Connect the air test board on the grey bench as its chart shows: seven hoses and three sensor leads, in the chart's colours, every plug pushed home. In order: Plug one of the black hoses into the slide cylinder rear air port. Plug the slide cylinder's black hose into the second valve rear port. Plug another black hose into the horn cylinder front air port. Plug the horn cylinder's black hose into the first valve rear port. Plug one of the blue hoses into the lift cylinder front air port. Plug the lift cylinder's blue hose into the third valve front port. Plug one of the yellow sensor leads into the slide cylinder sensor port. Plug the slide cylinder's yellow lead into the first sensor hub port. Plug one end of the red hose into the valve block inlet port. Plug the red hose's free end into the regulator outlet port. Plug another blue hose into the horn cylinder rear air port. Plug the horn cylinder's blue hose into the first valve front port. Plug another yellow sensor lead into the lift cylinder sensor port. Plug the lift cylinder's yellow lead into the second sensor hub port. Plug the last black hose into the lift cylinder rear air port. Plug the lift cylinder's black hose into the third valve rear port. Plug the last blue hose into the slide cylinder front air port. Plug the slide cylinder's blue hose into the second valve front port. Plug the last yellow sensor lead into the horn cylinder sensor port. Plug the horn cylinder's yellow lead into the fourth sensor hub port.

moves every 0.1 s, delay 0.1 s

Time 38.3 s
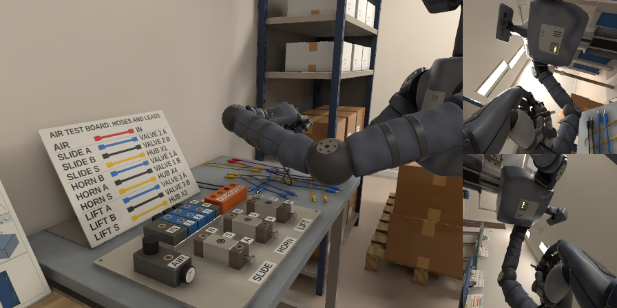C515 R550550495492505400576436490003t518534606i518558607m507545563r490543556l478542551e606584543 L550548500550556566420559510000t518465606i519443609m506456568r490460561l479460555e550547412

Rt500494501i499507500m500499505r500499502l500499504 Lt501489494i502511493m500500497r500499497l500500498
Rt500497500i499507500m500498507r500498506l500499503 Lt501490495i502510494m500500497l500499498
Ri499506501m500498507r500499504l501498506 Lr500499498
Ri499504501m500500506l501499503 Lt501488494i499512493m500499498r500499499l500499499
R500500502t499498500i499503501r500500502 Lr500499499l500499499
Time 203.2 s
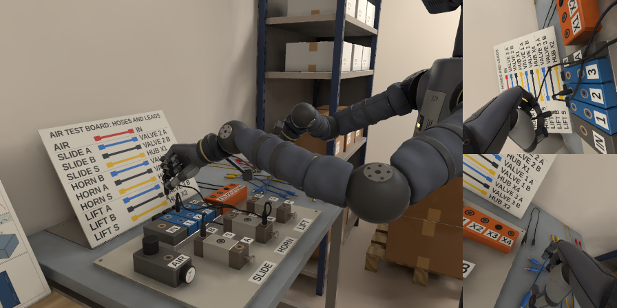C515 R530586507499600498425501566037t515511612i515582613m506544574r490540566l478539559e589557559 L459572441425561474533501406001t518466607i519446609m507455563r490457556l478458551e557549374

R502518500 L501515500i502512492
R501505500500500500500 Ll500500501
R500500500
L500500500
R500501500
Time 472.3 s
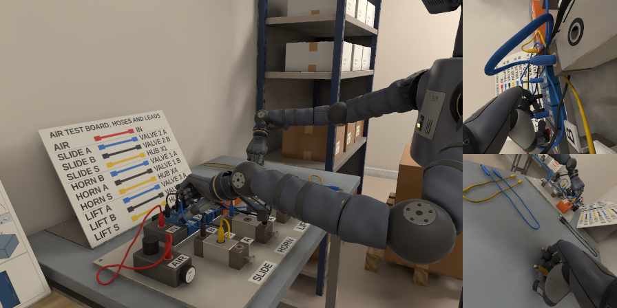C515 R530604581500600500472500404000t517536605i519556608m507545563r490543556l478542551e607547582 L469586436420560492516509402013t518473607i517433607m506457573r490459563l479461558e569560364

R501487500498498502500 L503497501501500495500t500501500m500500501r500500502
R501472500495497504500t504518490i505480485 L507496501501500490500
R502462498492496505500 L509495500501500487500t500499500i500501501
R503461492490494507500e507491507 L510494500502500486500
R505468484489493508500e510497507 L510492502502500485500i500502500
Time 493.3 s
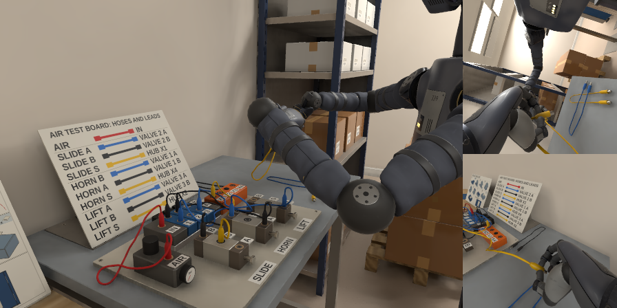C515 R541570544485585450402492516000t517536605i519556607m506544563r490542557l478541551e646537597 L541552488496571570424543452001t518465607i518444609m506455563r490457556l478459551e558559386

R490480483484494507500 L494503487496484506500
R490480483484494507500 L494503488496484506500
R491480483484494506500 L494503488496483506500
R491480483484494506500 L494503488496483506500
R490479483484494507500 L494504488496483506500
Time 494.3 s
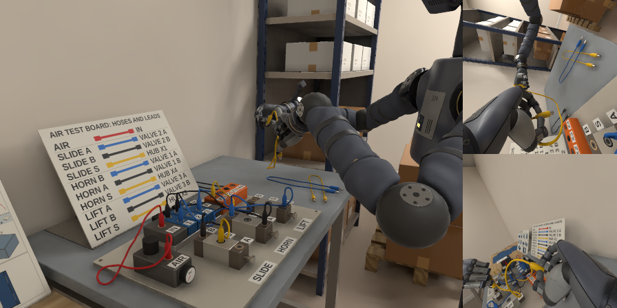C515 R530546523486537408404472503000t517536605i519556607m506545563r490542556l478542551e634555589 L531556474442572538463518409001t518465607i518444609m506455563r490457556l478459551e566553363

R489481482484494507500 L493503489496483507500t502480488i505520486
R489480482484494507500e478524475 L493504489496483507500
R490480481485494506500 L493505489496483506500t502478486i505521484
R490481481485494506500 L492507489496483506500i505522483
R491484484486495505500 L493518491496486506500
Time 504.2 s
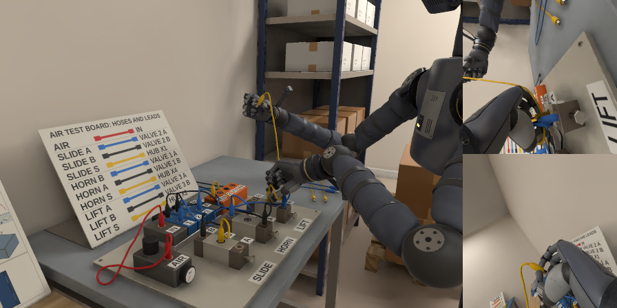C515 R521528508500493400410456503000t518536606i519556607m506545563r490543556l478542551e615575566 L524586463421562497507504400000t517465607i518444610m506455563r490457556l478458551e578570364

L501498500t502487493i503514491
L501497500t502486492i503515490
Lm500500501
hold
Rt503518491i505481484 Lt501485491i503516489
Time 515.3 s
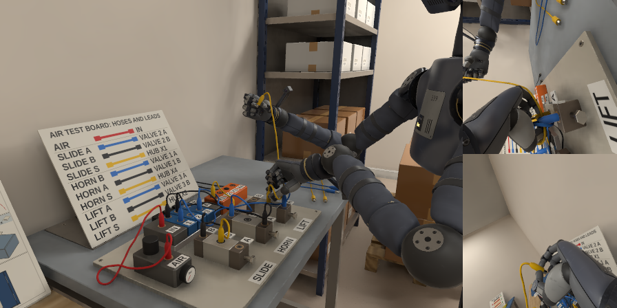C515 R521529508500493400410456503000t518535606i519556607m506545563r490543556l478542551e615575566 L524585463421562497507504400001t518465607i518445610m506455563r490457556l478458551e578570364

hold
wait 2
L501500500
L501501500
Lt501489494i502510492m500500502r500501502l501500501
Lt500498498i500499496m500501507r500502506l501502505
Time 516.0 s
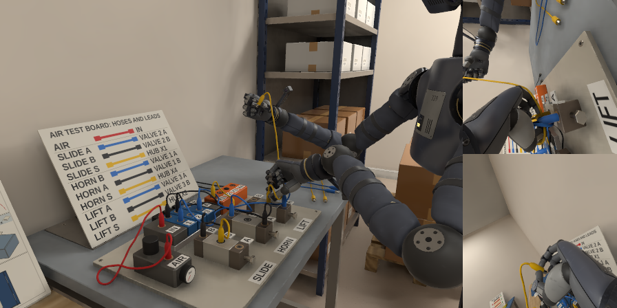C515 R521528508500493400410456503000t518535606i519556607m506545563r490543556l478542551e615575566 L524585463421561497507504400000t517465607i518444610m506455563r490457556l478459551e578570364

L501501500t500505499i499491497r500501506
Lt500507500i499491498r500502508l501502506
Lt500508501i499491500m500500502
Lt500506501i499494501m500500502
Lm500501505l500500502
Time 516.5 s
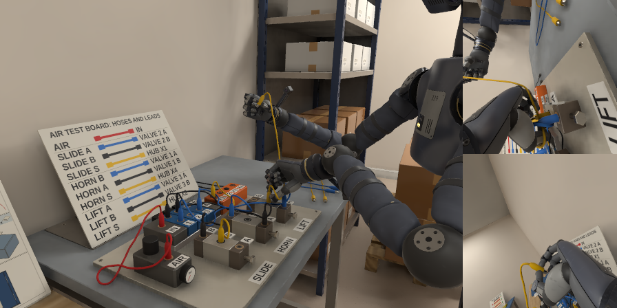C515 R522528508500493400410456503000t518535606i519556607m506545563r490543556l478542551e615575566 L524585463421562497507504400011t517471606i518435607m506456570r490460565l479461558e578570364

L500500499500500499500t500502500i500498500
L502498500500500495500t500497499i500503499m500500501r500500499l500499500
L505495500501500490500t500493498i501507498m500500497r500500497l501500498
L507494500501500487500t501490496i502510496
L508492500501500486500m500500497r500500497l501500497
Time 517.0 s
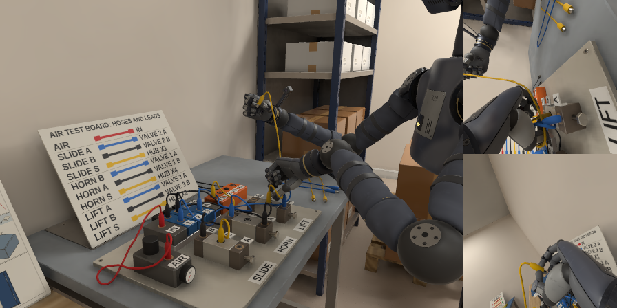C515 R521528508500493400410456503000t518535606i519556607m506545563r490543556l478542551e615575566 L526584463428570497508504400006t517468605i518437606m506456572r490460564l479461558e576568364

L509489502501500485500t501497499i501504499m500500497r500500497
L511486504501500484500t500501502i500500502m500500497l501500497
L514477507500501483500i499498502m500500497r500500497l500500498
L515467509500503483500t499511504i498492503m500500506r500500505l500500503
L510457510500507490500i498492502m500500506r499499505l499499504
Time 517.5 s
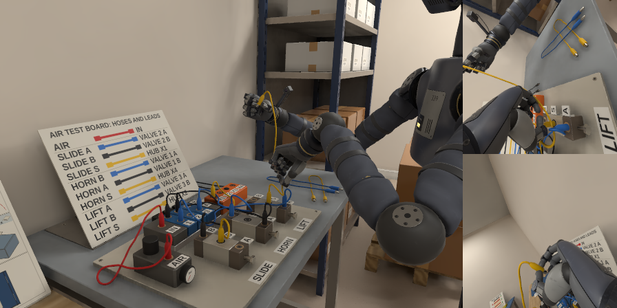C515 R521528508500493400410456503000t518535606i519556607m506545563r490543556l478542551e615575566 L533576465452588499507502400000t518464605i519441606m507457568r491460560l479461555e569562368

L503450509499512499500
L498447508499515504500t500502499r500500502l500500502
L496448507500516506500t500500499r500500501
L495451507500517506500
L494454507499517506500
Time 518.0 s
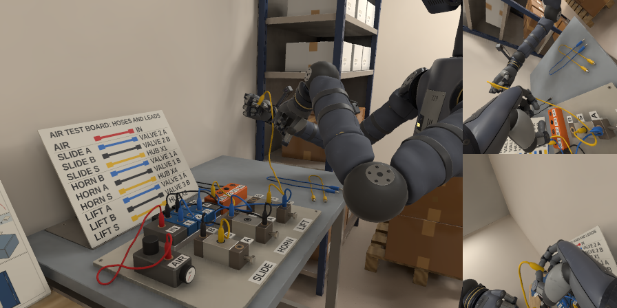C515 R521528508500493400410456503000t518535606i519556607m506545563r490543556l478542551e615575566 L534549470452587509482501402013t518473606i517434608m507457574r490460566l479461560e557548375

L494462507499517507500
L495471507500517507500
L495481507500517507500
L494489507499517507500
L494493507499517507500
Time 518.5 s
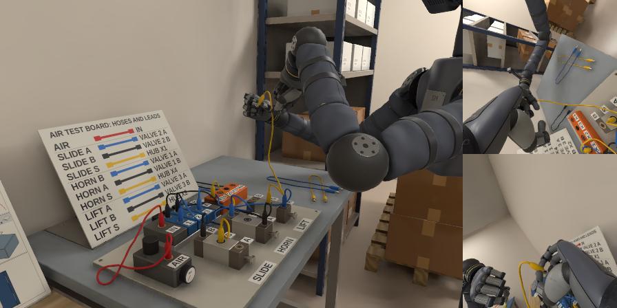C515 R521528508500493400410456503000t518535606i519556607m506545563r490543556l478542551e615575566 L531532475446580525451495413013t518473606i517434608m507457574r490460566l479461560e551538381

L494494507500517507500
L494495507500517507500
L494495507499517507500
L494494507499517508500
L494494507499517508500
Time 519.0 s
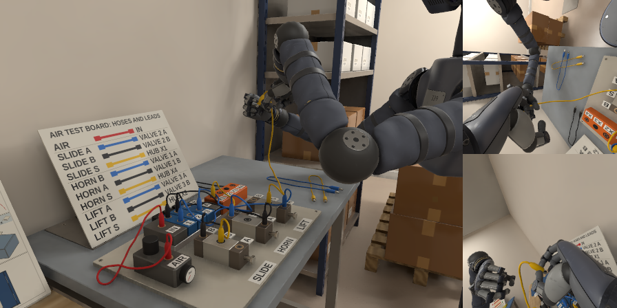C515 R521528508500493400410456503000t518535606i519556607m506545563r490543556l478542551e615575566 L527528479447574542427486434013t518473606i517434608m507457574r490460566l479461560e549537386

L494494507499517507500
L493494507500517507500
L493494507500516507500
L494495507499517507500
L494495508499517507500
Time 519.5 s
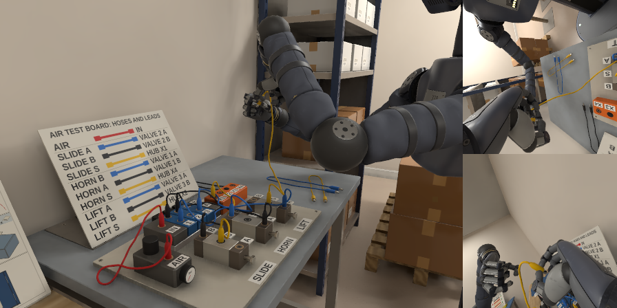C515 R521528508500493400410456503000t518535606i519556607m506545563r490543556l478542551e615575566 L524525484454567558412474461013t518473606i517434608m507457574r490460566l479461560e547533393

L493494508499517507500
L493494507499517507500
L493494508499516507500
L494494513499516507500
L494494518500516507500e498480518
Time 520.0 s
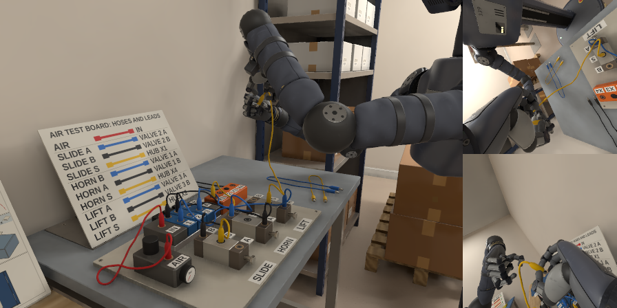C515 R521528508500493400410456503000t518535606i519556607m506545563r490543556l478542551e615575566 L521521489467563570408461491013t518473606i517434608m507457574r490460566l479461560e545528402

L496497525500510505500e498475516
L499498529e499478515
L501499519e501487510
L501500506500500500500e500495503
hold
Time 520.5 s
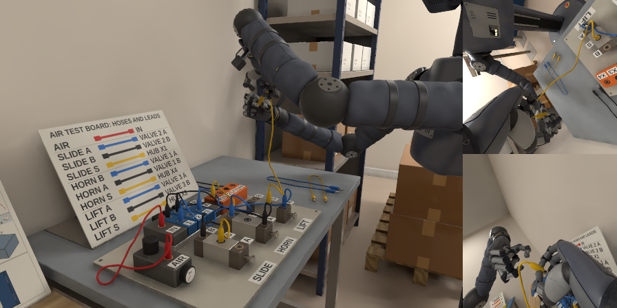C515 R522529509500493400410456503000t518535606i519556607m506545563r490543556l478542551e615575566 L520520501472562574410456503013t518473606i517434608m507457574r490460566l479461560e545517411

hold
L500500499
hold
L500501500
hold
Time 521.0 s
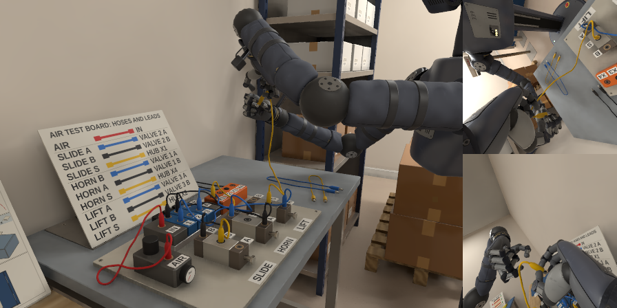C515 R521528508500493400410456503000t518535606i519556607m506545563r490543556l478542551e615575566 L520520501472561574410456503013t518473606i517434608m507457574r490460566l479461560e545517411

hold
L500500499
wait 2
Rt502518491 L505506508500500503500
L510512516500500505500
L512513522499500505500
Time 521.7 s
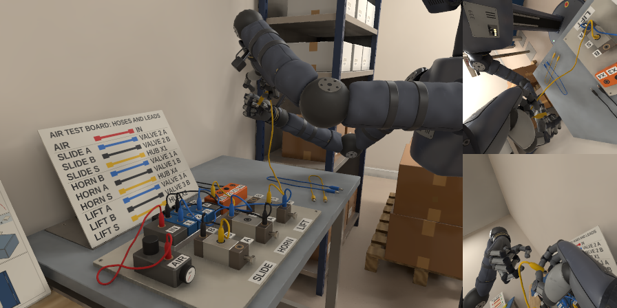C515 R521528508500493400410456503000t518535606i519556607m506545563r490543556l478542551e615575566 L520522502471561574411455502013t518473606i517434608m507457574r490460566l479461560e545518411

L510510524500499504500
L506505522
L502502516500500501500
L500500509
Lm500500501
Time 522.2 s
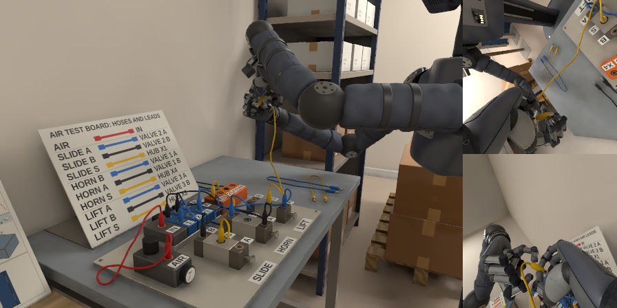C515 R521528508500493400410456503000t517535606i519556607m506545563r490543556l478542551e615575566 L524526513467559574414450502013t518473606i517434608m507457574r490460566l479461560e545519418

hold
hold
hold
L500500499t500496500i501504500
Lt500495500i501505500
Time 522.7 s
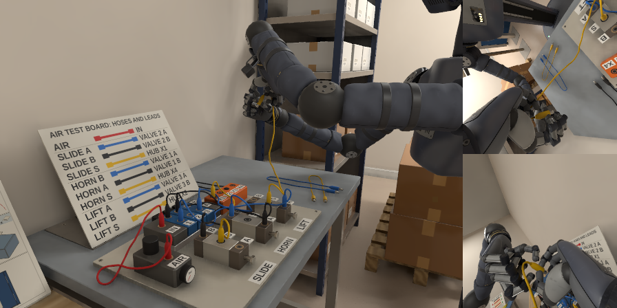C515 R521528508500493400410456503000t517535606i519556607m506545563r490543556l478542551e615575566 L524526514467559574414449502013t518473606i517434608m507457574r490460566l479461560e545519418

Li501505500
Li500505500
Rt503520488i504481488 Li500505500
Lt500498500i500505500
Lt500503500i501505500
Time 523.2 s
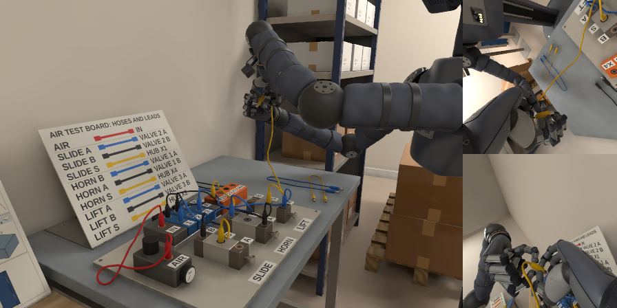C515 R521528508500493400410456503000t517536605i519556607m506545563r490543556l478542551e615575566 L524526514467559574414449502004t518468606i518441608m507457574r490460566l479461560e545519418

Li501505500
Lt501497499i501504498
Ri504480486 Lt501487495i502510493m500500497r500500498l500500498
Lt502479489i503516487r500500497l501500497
Lt502478487i504518486m500500497
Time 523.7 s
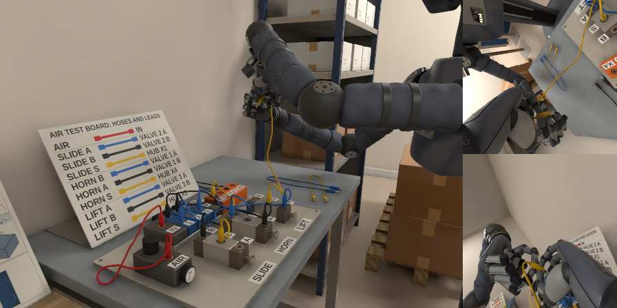C515 R521528508500493400410456503000t517536605i519556608m506545563r490543556l478542551e615575566 L524526514467559574414449502001t518466606i519445608m507457573r490460565l478461559e545519418

Li504519486m500500497r500500497l501499497
Rt503514493i503486490m500500503r500499502l500499501 Lt502483490i503516489m500500497r500500497
Rt501502501i500499497m500499506r501496504l501498505 Lt502487493i503513492m500500497l500500498
Rt501493502i499508499m500499510r500498508l500499506 Lt502484491i504515490m500500497r500500497l500500498
Rt501492503i499509500m500499508r500499507l501498507 Lt502482490i504517489m500500497l500500498
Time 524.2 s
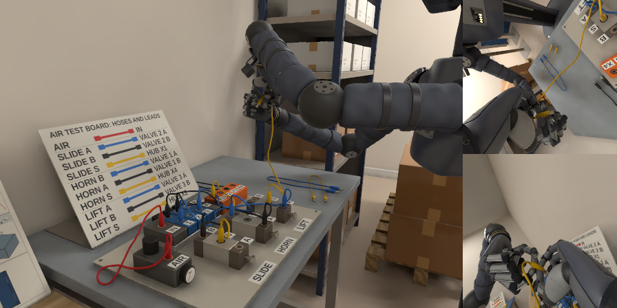C515 R522528508500493400410456503000t517536605i518558608m506544567r490540559l478540553e615575566 L524526513467559574414449502000t518466606i519444608m507456569r490460561l479460555e545519418

Rt501491502i499508500 Lt502483490m500500497r500499497l500499498
Rt500496500i500503500m500500502r500500502 Lt501488493i503513492m500500497r500499497l500499498
Rt500500499r500500502l500500501 Lt500490495i502511494m500500497l500499498
R500500502t499499499i499502500m500500501r500500501 Lm500499498r500499498
R501501511i499502500 Lm500499498l500499499
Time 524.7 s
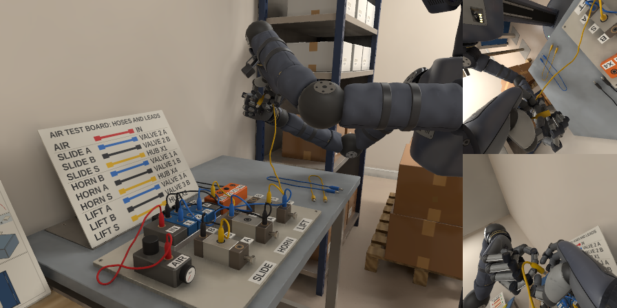C515 R521528508500493400410456503011t518528607i518566607m506543574r490540566l479539559e615575566 L524526514467559574414449502000t518465606i518444609m507456564r490459557l478459552e545519418

R503503521
R506504523 Li502511493r499498500
R508505520
R505503512
hold
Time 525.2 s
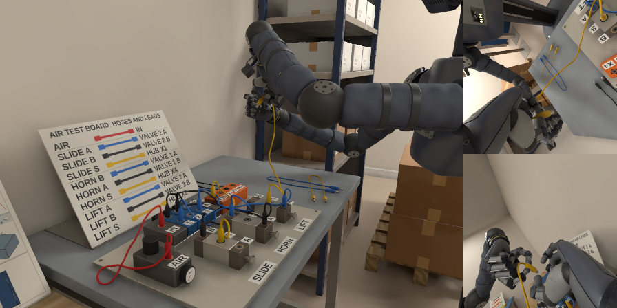C515 R524530518500493400410456503014t517527606i517568607m506543574r490540566l478539559e618575568 L524526514467559574414449502000t518465606i518444609m507455562r490457556l478458551e545519418

R500500500
hold
R501500502 L500500499500499500500
R503502514 L498503497501495499500
R504505526501499500500e506495510 L495507494503490498500
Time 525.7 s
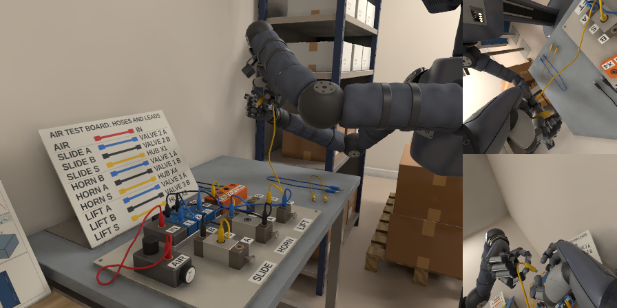C515 R524530520500493400410456503014t517527606i517568607m506543574r490540566l478539559e619575569 L524526513466559573414450501000t518465606i518444609m507455562r489457556l478458551e545519418

R502510523507498502500 L492510491505486498500
R499515514512496504500 L491511490506484497500t501489495i502512493e499514477
R496517505514495505500 L490511489506483497500
R493516499516495506500 L490511488506483498500
R491515497517495506500 L490512489505483497500t501488493
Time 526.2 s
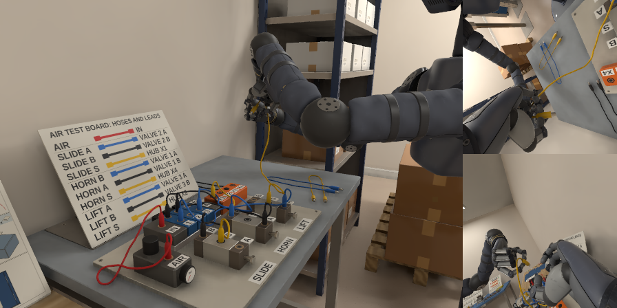C515 R524538528506511401413451489014t517526606i517568607m506543574r490540566l478539559e618571573 L518532508449554566415455471000t517465607i524445609m507455562r489457556l478458551e545526408

R491516497516495505500 L490511490505483497500
R492516497516495505500 L490511490506483498500
R492516496516495506500 L491512490506483498500
R492515496517495506500 L490511490505483497500
R492516496517495506500 L490511490505483497500
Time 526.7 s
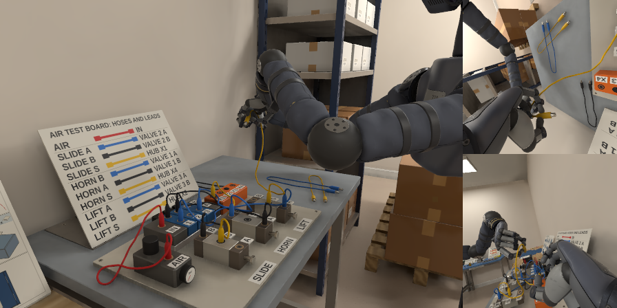C515 R520549527512542410421450465014t517526606i517568607m506543574r490540566l478539559e608564572 L512538502432551552428464441000t516465607i525445609m507455562r489457556l478458551e547534398

R492516496516495506500 L490511490506483498500
R492516496516495506500 L490511491506483498500
R493516496516495506500 L490511491505483497500
R493516496516495505500 L490511490505483497500
R492516496517495505500 L489511490506483498500
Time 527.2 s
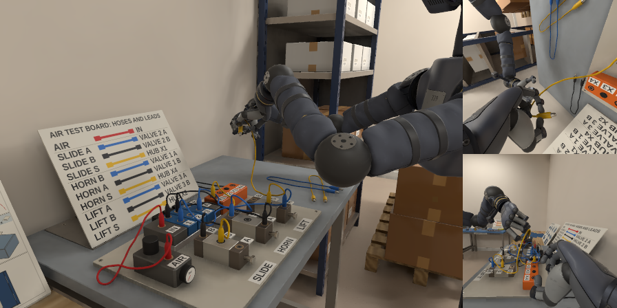C515 R516559525514569429431456443014t517526606i517568607m506543574r490540566l478539559e600557571 L506544496420551532450475417000t515465607i525445609m507455562r489457556l478458551e549540392

R492516495517495506500 L489511491506483498500
R493517495516495506500 L489510491505483497500
R493517495516495506500 L490511491505483497500
R493516496516495506500 L490510491506483498500
R493517495516495506500 L489511490505483498500
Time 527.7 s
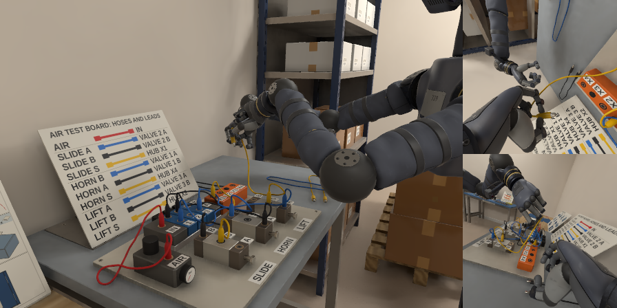C515 R511569524512589455441470425014t517526606i517568607m506543574r490540566l478539559e594553568 L499551490416553511479486403000t515465607i525445609m507455562r489457556l478458551e551547391

R493517494516495506500 L489511490505483498500
R493517495516494506500e492493496 L489511491505483498500
R493517495516494506500e493493496 L489512491505483498500t503486492i496512492
R493519495516495506500 L489515491505483498500t503488493i496510493
R494524495514496505500 L491524493504486498500t503487493i497512492
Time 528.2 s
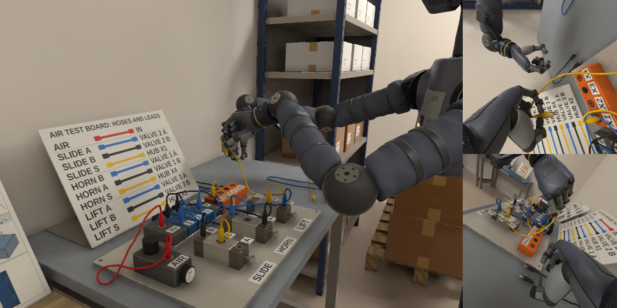C515 R507580523505599485453489413014t517526606i517568607m506543574r490540566l478539559e589549565 L493557484419557489511497401000t515465607i522444610m507455562r489457556l478458551e554554394

R495531496512497504500 L493533494503490498500i501514491
R497533498507498503500 L496535497502494499500t503488494i501513492r500500499
R499528499 L498534499t503489494
R501516500 L500530500
L501526500
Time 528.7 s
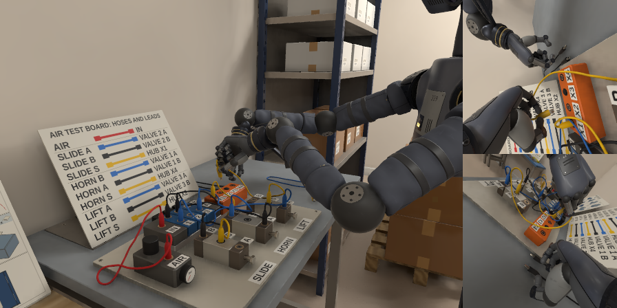C515 R505595522500600500457500410014t517526606i517568607m506543574r490540566l478539559e589553562 L490575482422560481524500403000t516465607i519444610m507455562r490457556l478458551e559564396

L501516500
hold
hold
hold
R500507500 L500500500500500502500
R501515500 L501500500500500503500
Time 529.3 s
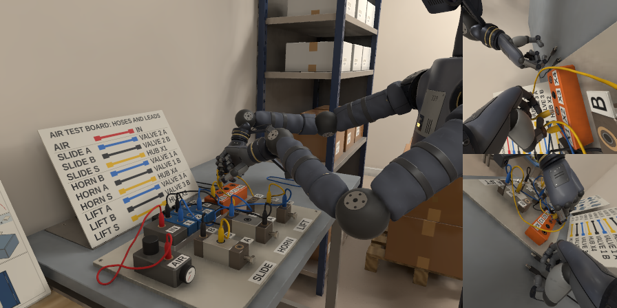C515 R505595522500600500457500410014t517526606i517568607m506543574r490540566l478539559e589553562 L490581482422560481524500403000t516465607i519444610m507455562r490457556l478458551e561567395

R502517501500500499500 L501501500500500503500
R502514502 L501500500499500504500
R502510504 L501501500499500504500
R503507506 L501501500500500504500e501501498
R503505504 L501501500500500504500
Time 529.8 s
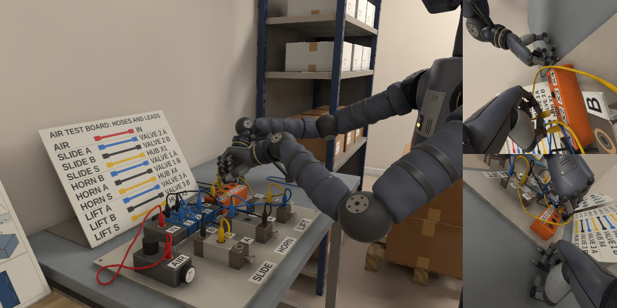C515 R506602523500600500457500410014t517526606i517568607m506543574r490540566l478539559e590556561 L490581482418554480524501403000t516465607i519444610m507455562r490457556l478458551e562569395

L500500500499500503500
L500501500499500503500
Ri500500501 L501501500499500504500
L501501500500500504500
L501500500500500504500
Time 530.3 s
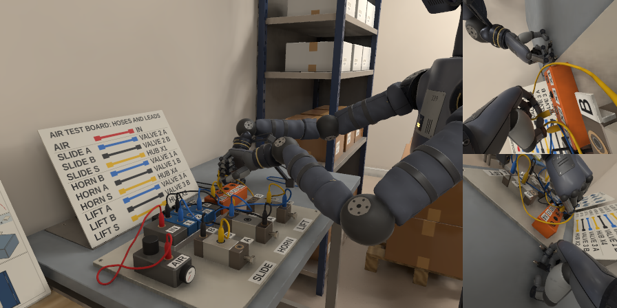C515 R506604524500600500457500410014t517526606i517568607m506543574r490540566l478539559e591557561 L491581482415548480524502403000t516465607i519444610m507455562r490457556l478458551e563570394

L501501499499500503500
L501501500499500503500
L500501500500500504500
L500501500500500504500
L500501500499499504500
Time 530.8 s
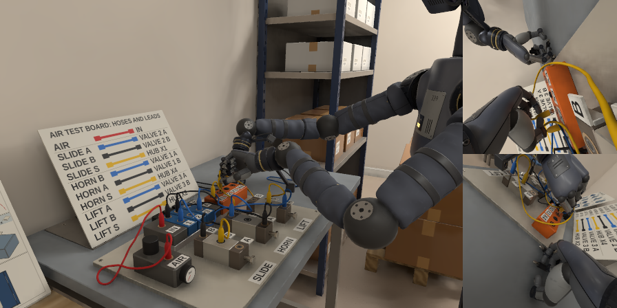C515 R506604524501600500457500410014t517526606i517568608m506543574r490540566l478539559e591557561 L491581482412542480524503403000t516465607i519444610m507455562r490457556l478458551e565571394

L501501500499500503500
L501502500499500503500
L500503499500500503500
L500505500500500502500
L500506499
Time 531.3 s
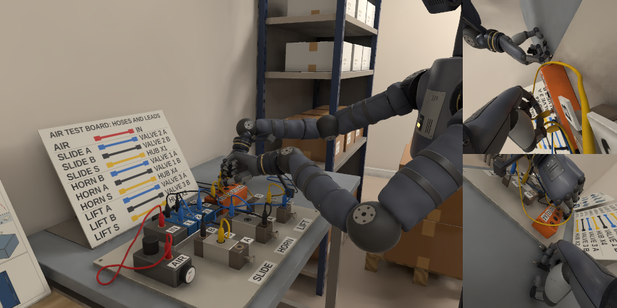C515 R506604524501600500457500410014t517526606i517568608m506543574r490540566l478539559e591557561 L491582481409536479524503403000t516465607i519444610m507455562r490457556l478458551e567573394

L501505500
Lt503486493i503514490
Lt503484491i503516488
Lt503482490i504518487
Lt504479487i505521484
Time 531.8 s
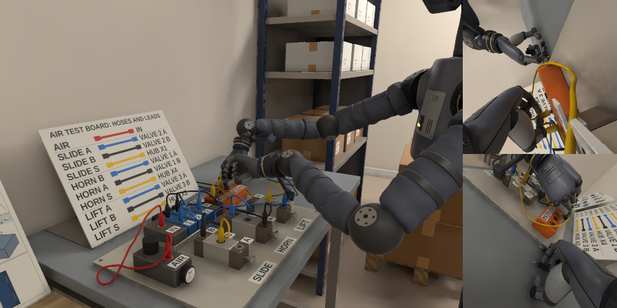C515 R506604524500600500457500410014t517526606i517568608m506543574r490540566l478539559e591557561 L491583481409535479524504403000t516465607i518444610m507455562r490457556l478458551e567574394

R500501500500499500500 L500504499499500500500t504478485i505522482
R500501500500497500500 L500505499498500500500
R500501500500497500500 L500506499
R500501499501497500500 L499506499
hold
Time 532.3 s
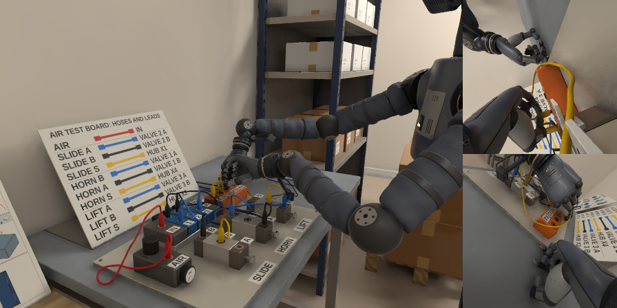C515 R506604524500600500459500409014t517526606i517568608m506543574r490540566l478539559e590556561 L491583481409534479524502403000t516465606i518444610m507455562r490457556l478458551e567574394

R500501500500499500500 L500505499
R500501500t500503500i500496500
Rt501505500i501495500
Ri501495500
Rt500503500i500495500
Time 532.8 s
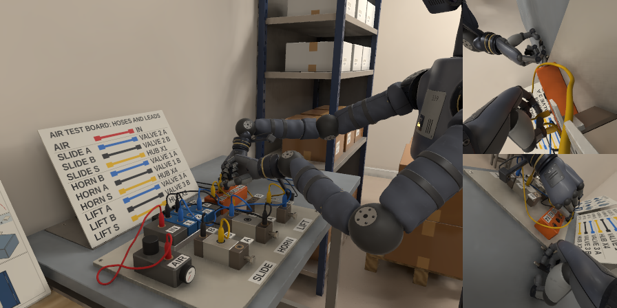C515 R507604524500600500461500408010t517529607i518565608m506543574r490540566l478539559e590556561 L491583481409534479524502403000t516465606i518444610m507455562r490457556l478458551e567574394

Ri500495500
Rt500501500i501495500
Rt500502500i501495500
Rt500503500i500495500
Ri499500500
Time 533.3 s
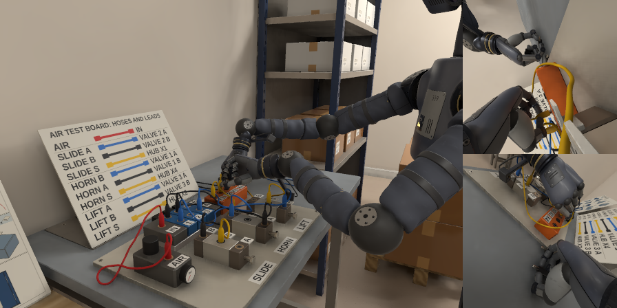C515 R507604524500600500461500408003t517532607i519558608m506543574r490540566l478539559e590556561 L491583481409534479524502403000t516465607i518444610m507455562r490457556l478458551e567574394

Rt501506496i501494496m500500499r500500499l501500499
Rt502514491i503487491m500500497r500500497l501500497
Rt503520488i505481487
Rt502518489i504482488m500500497r500500497
Rt502519490i504481488m500500497r500500497l501500497
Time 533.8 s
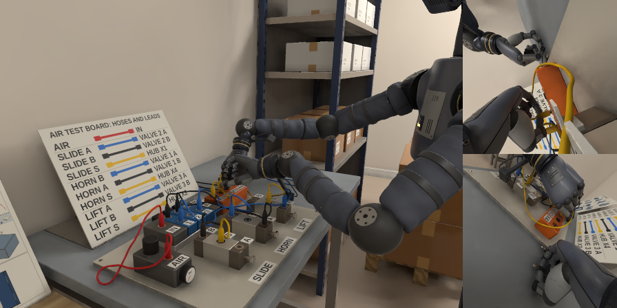C515 R507604524500600500461500408000t518535605i519556607m506543572r490540564l479539557e590556561 L491583481409534479524502403000t516465607i518444610m507455562r490457556l478458551e567574394

Rm500500497
Ri504481487m500500497r500500497
Rm500500497r500500497l500500498
hold
Rm500500497r500501498l500501498
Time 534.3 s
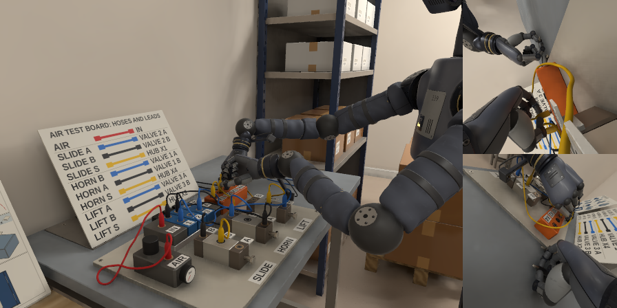C515 R507604524500600500461500408000t518536605i519556608m506543567r490540560l479539554e590556561 L491583481409534479524502403000t516465607i518444610m507455562r490457556l478458551e567574394

R499501500
hold
R499502500i504481486m500501498r499501499l500501499
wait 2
Rm500501499r500501499l500501499 L499503500499500499500
L499501500t504478486i505522483
L499501500499500499500t503484491i503516488m500500503r500501502l500501501
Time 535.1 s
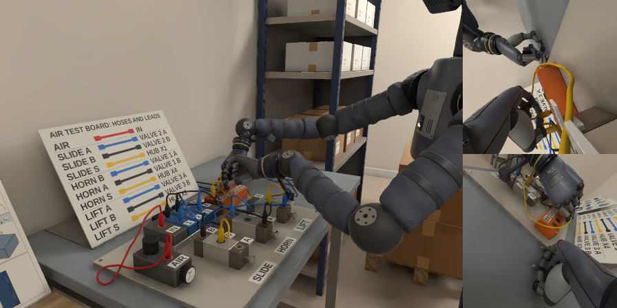C515 R507604524500600500461500408000t517536605i519556608m506545563r490541557l478541551e590556560 L491583482409534478524502403000t516465607i519444610m507455562r490457556l478458551e567574394

Lt502495498i501503495m500501506r500502506l501502505
L500501500t501505500i499493498m500503509r500501506l501503506
L500501500t501507501i498491498m499501509r500501508l501502507
Lt501508502i498491499m499499509
Lt500504500i499496500m500499503r500501503l500500502
